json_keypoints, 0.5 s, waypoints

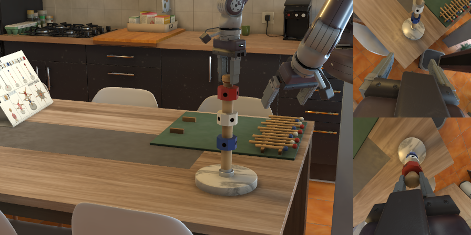R 480 -137 1088, 0 0 -100, -42 91 0, 38. L 453 180 1099, 5 -62 -79, -100 -8 0, 94. Base. Camera 1072 1366 1445, -26 -92 -29, -96 27 -1
{"right": {"points": [479.3, -137.2, 1208.1, 491.9, -163.6, 1088.1, 467.6, -111.0, 1088.0]}, "left": {"points": [446.8, 254.5, 1193.1, 396.3, 175.8, 1098.7, 510.0, 185.2, 1099.0]}, "base": [0.0, 0.0, 0.000]}

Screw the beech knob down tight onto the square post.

{"right": {"points": [480.5, -136.5, 1207.3, 494.7, -168.2, 1087.4, 467.0, -105.1, 1087.2]}, "left": {"points": [447.0, 254.2, 1193.1, 396.6, 175.5, 1098.7, 510.2, 184.9, 1099.0]}}
